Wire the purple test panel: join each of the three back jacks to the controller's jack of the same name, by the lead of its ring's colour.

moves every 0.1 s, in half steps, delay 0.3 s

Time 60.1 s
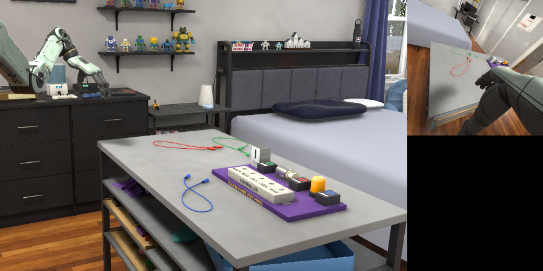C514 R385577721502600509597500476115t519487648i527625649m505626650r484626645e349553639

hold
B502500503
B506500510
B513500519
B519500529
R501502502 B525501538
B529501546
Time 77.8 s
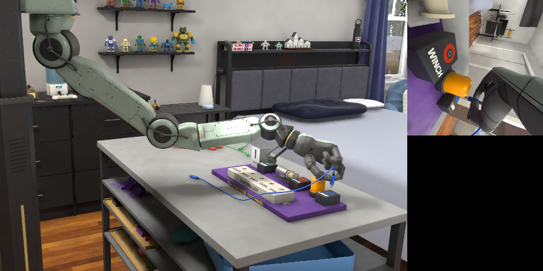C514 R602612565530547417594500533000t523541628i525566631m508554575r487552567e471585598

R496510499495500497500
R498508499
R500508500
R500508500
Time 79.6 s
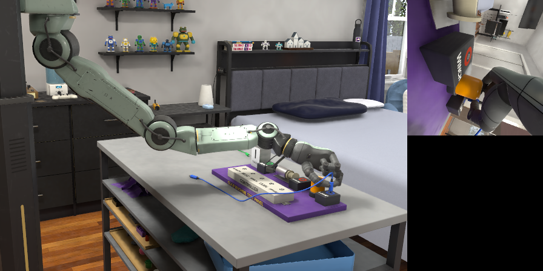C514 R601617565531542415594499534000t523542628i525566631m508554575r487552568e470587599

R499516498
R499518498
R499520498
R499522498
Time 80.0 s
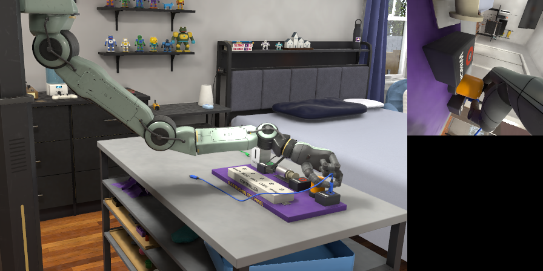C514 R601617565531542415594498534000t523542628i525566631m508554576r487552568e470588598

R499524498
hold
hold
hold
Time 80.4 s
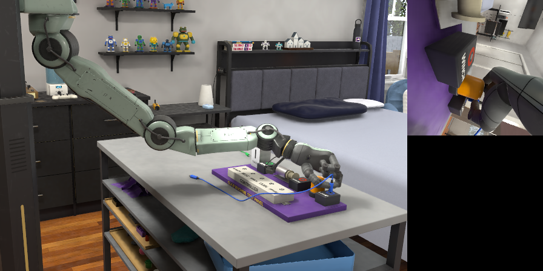C514 R601618565531542415594498534000t522542628i525566631m508554576r487552568e470587598

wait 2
R497526497
R497530497
Rt504521488i505479485
hold
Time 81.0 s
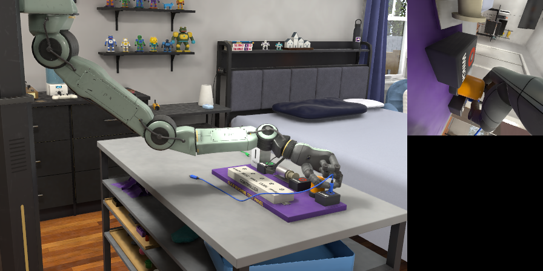C514 R601618565531542415594498534000t522542628i525566631m508554576r487552568e470587598

hold
hold
R497524497
hold
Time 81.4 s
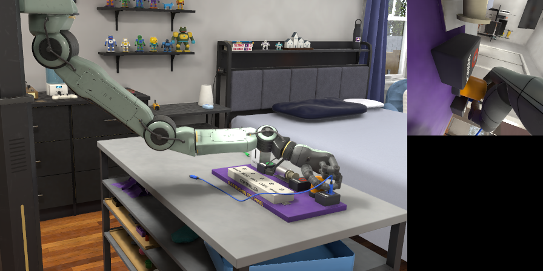C514 R601619565532542415594498534000t522542628i525566631m508554576r487552568e470588598

R499514498
R498502499
R500498500
R500494500
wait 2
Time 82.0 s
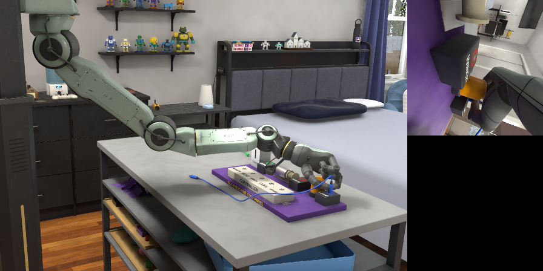C514 R601619565531542415594498533000t522542628i525566631m508554576r487552568e470588598

hold
Rt501511494i502489493
Rt499500500i500499500
Rt500499500i500501500
hold
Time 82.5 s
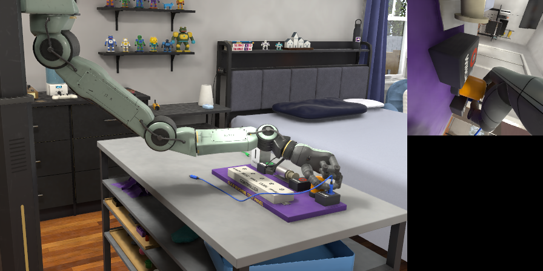C514 R601619565531542415594499533000t523542629i525565631m508554576r487552568e470588599

Rt500499499i500501499
R500500500i500501500
Rt499495500i499505500m500500501r500500501
Rt500493500i499510499m500499506r500498505
Rt499496500i499507499m500498509r500499506
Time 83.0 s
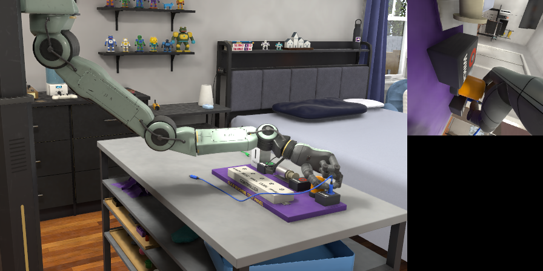C514 R601618565531542415594499534002t523540629i525567631m508554576r487552568e470588599

Rt499500500m500499509r500499506
Rt500503500m499500506r500499506
Rt500503500i500499500m499500504r500498505
R497498503r500498504
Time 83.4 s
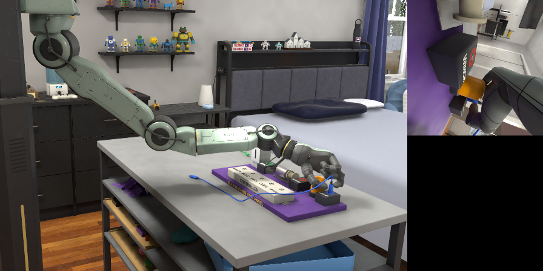C514 R601618565531542415594499534010t522535629i524576630m508552585r487551574e470588599

R496490507r500499502
R490472516504500501500
R478450527507498504500m500501501
R465436536513498506500t500497500i500503500
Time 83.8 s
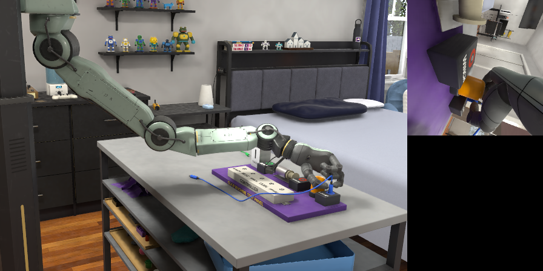C514 R601617566531542415594499534007t522537629i524575631m508552589r487548579e469588599

R455434538520498510500
R447436535526496511500
R437442535529494514500
R426454536531494515500
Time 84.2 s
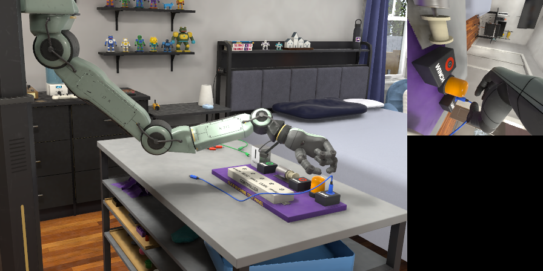C514 R594605573531552420594499535010t522536629i524578631m508553590r487548580e465592600

R418466536533496515500
R412482536533496517500
R410494536533496517500
R408504535533498517500
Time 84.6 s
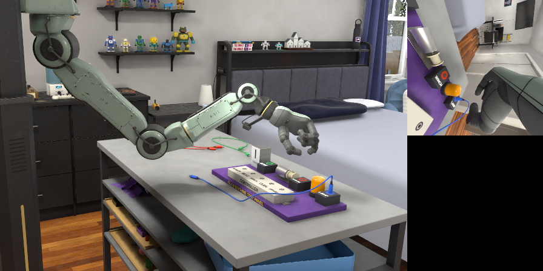C514 R578596582529571436592499540012t522535629i524578631m508553590r487548580e462596599

R408510535531498517500
R410516534531496517500
R410520534531496517500
R412522534531496517500
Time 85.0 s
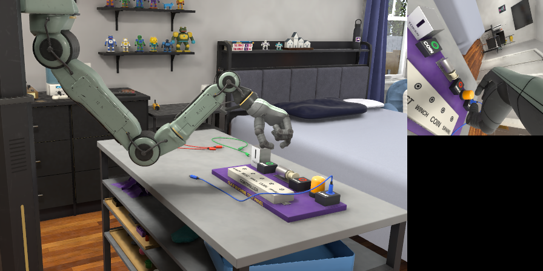C514 R557597591523587456590499544012t522535629i524578631m508553590r487548580e455602598

R412526534529496516500
R414530535529498516500
R416534535530498518500
R416536535530496518500
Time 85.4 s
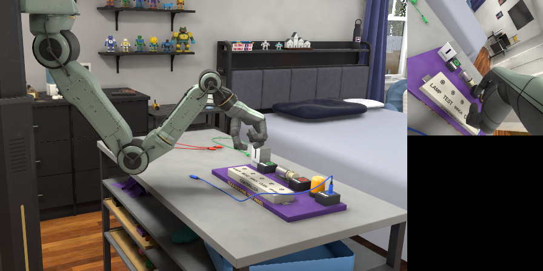C514 R540601599516595474588498547012t522535629i524578631m508553590r487548580e449607596

R416540535528496518500
R418542536528496518500
R422546537528496520500
R424550537526496519500
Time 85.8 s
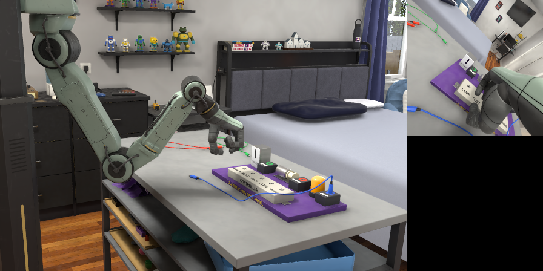C514 R519609609504600498587497549012t522535629i524578631m508553590r487548580e434615594

R428556537524496519500
R438556531523496516500
R459548520516496510500
R478536511509498506500
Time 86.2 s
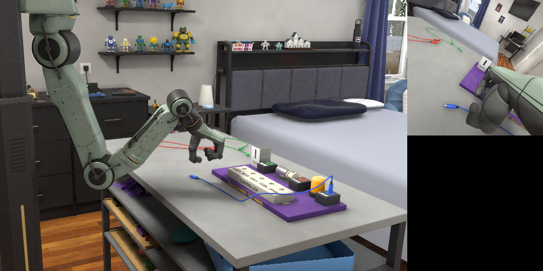C514 R501620618491598517585499552012t522535629i524578631m508553590r487548580e418621594

R490522506
R498512501
hold
hold
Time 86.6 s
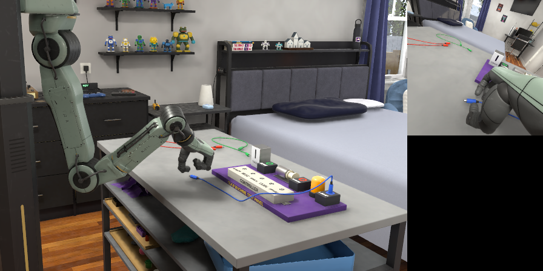C514 R495628622485596524585499553012t522535629i524578631m508553590r487548580e410623594

hold
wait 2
R507506504
R514514508
R516520510
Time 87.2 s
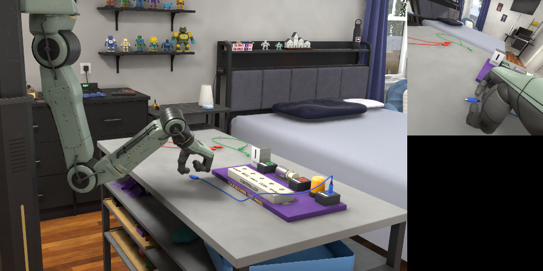C514 R495629622485596525585500553012t522535629i524578631m508553590r487548580e409623594

R512522508
R507520504
R502518501t500502500i500498500
R500514500t500505500i500495500
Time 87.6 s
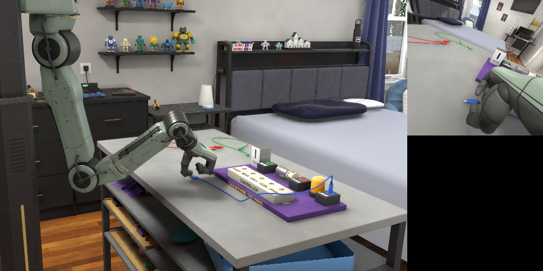C514 R498632623485596524585500553012t522535629i524578631m508553590r487548580e410623594

R500510500i500495500
R500506500i501495500
R500506500i501495500
Ri501495500
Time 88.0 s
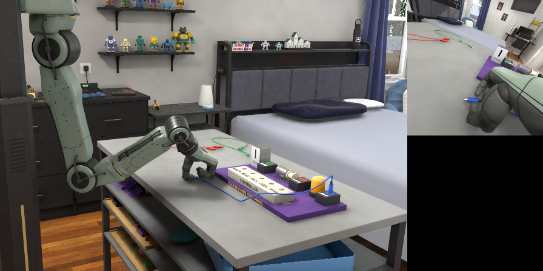C514 R498636624485596525585500553007t522538629i524575631m508553590r487548580e409623594

Rt499502501i500495500
Rt499503501i500495500
Rt500501499i500498498m500500499
R499502502t500507497i501494496m500500496r500500497
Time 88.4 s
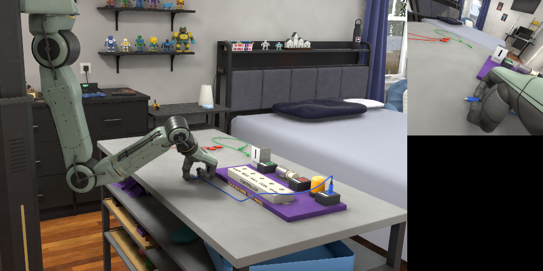C514 R498636623485596524585499553002t523540628i525569631m508553590r487548580e408623594

R499496502t501512494i502489493r500500496
R500486500t501511495i502490495m500500496
R500480500t500508497i501493498m500500496r500500497
R500480500t500506498i501495499m500500496r500500497
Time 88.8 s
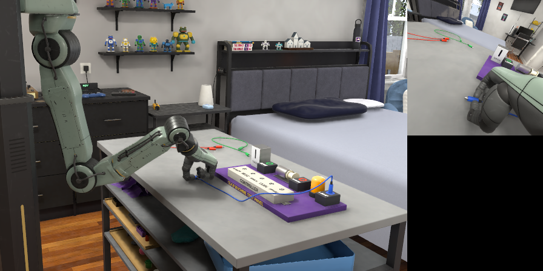C514 R498636624485596524585500553000t523541628i525566629m508553586r487548577e408623594

R500484500i501495498m500500496r500500497
R500490500m500500496r500501497
Rm500500496r500501497
hold
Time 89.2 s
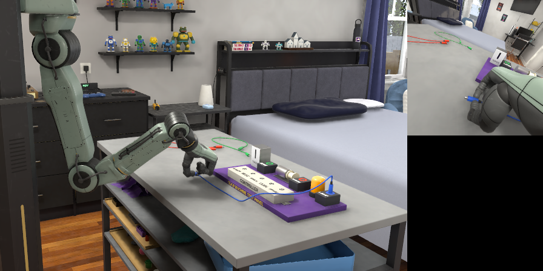C514 R498632624485596524585500553000t522541628i525566630m508553581r487548573e410623594

Rm500501497r500501497
R500498500
R502486499498500499500
R506468500495500497500r500502499
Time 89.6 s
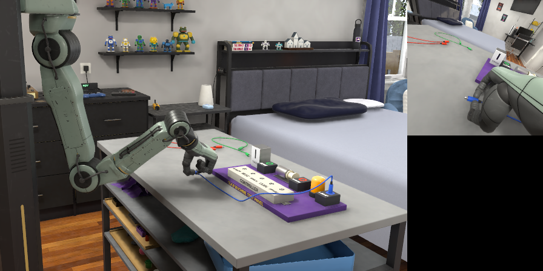C514 R498631624485596524585500553000t522541628i525566630m508553577r487549570e411623594

R517448498484500490500
R530434496474498483500t501507496
R536436497470498482500t501509496i501493497
R536446497468500481500t501508496i501494497
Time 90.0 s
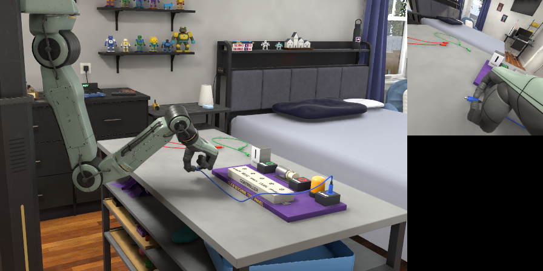C514 R500625623489598519585499553000t522541628i525566630m508554576r487552568e415622595

R538452496466500479500t501506497i501495498
R540458496469498477500t501507497i501494497
R540462498468498479500t501506497i501495498
R540466498466498479500t500506497
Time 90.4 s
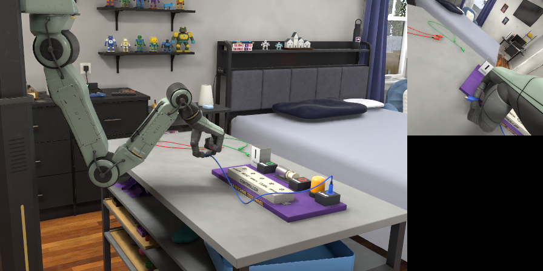C514 R509612621504600495584500554000t523541628i525566630m508554576r487552568e427618599

R542472499466498479500t500508496i501494497
R541478501468500479500t500507497
R541482501469500477500t501508496i501493496
R542488499467498477500t501510495i502492495
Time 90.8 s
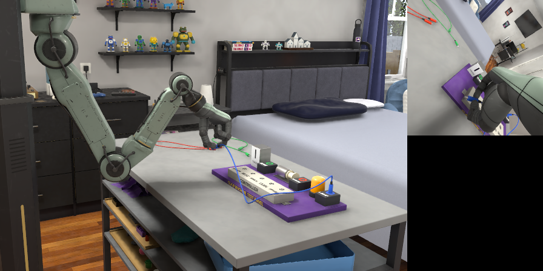C514 R519604619519594471583500555000t523541628i525567631m508554576r487552568e432616604

R544494499467498477500t501511494i502490495
R544500499469498477500t501513493i502489494
R543510501469498477500t501514493i502488494
R543518501469498477500
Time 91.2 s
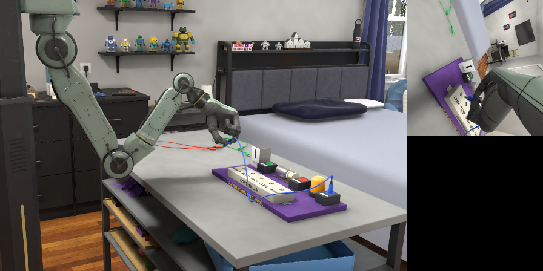C514 R528601618532582452583500556000t523541628i525566630m508554576r487552568e432615608

R545530502469500477500t502515492i503487493
R543542501471498478500
R529544501477498484500
R515542500488498491500
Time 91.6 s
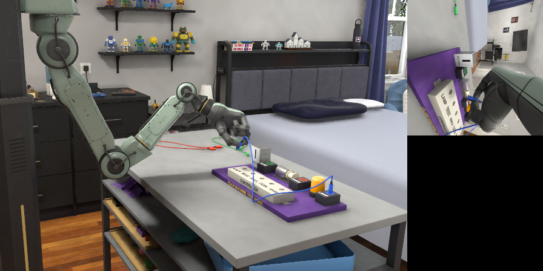C514 R538602618544562435583500556000t523542628i525566630m508554576r487552568e428617610

R506530500495498497500
R502518499t501511494i500491495
R500510500t500507497i499494498r500500499
R500506500501500498500
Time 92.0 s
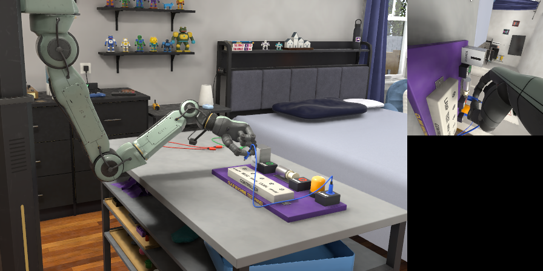C514 R544610617550547427582500557000t523542628i527566630m508554576r487552568e422619609

hold
hold
hold
hold
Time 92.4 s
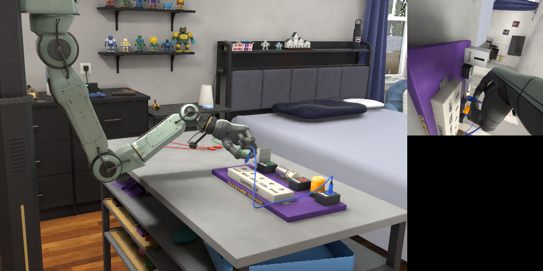C514 R544612617550546427582500557000t523542629i525566631m508554576r487552567e421619609

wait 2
R496504499495500488500
R492508500489502478500
R489510501488502476500t501508496i501493496r500500501
R493506504490502477500t501510495i501492495
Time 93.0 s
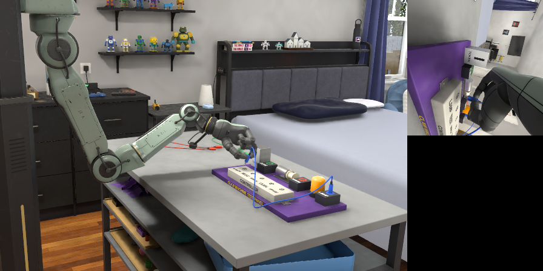C514 R544612617552544427582497557000t523542629i525566631m508554576r487552567e420620609

R493508502491502479500t501508496i501494496
R494508500492500483500t501509495i501493496
R496506501493500488500t501507496i501494497
R498504501496500491500
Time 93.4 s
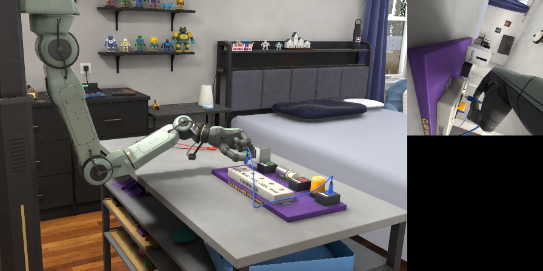C514 R543613617556529423582488556000t523542629i525566631m508554576r487552567e412622607

R498506501497500495500
R500508500
R500508500
R500508500499500502500
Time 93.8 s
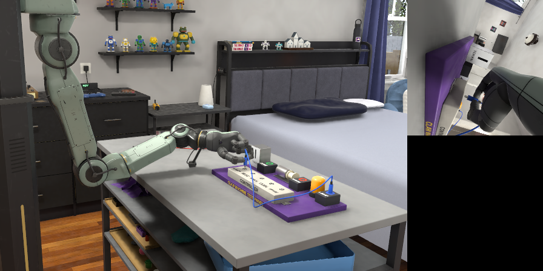C514 R542614618558522422581484556000t523542628i525566631m508554576r487552568e410622606

R498508499496500507500
R498508501492500512500
R499508502493500511500t500509496i501492496
Rt501510495i502491495
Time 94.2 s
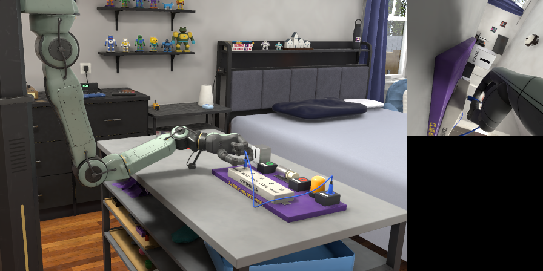C514 R542615618558522422581485556000t523542628i525566631m508554576r487552568e410622605

Rt501511495i502489495
Rt502513494i503488494
Rt502515493i503486492
hold
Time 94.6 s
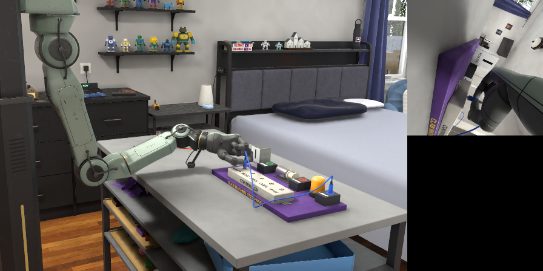C514 R542616618557522421582492557000t523542628i525567631m508554576r487552568e411622606

Ri501485491
Rt502515492i503485492
hold
hold
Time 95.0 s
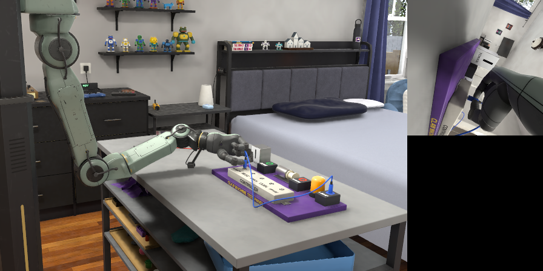C514 R542616618557522421582492557000t523543629i525566631m508554576r487552568e411622606

R498508499t503521488i504481488
R499512498t503522487i504480487
R499514498i505479486
R501516498
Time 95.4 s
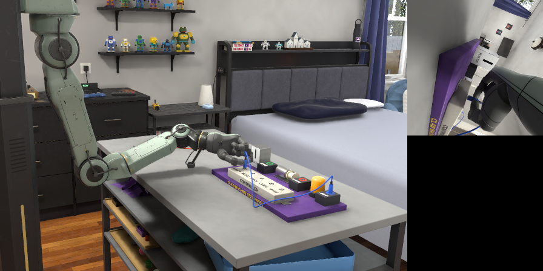C514 R542616618557522421582492557000t522543629i525566631m508554576r487552568e411622606

R500520500
R500522500
R501520498
R501520498
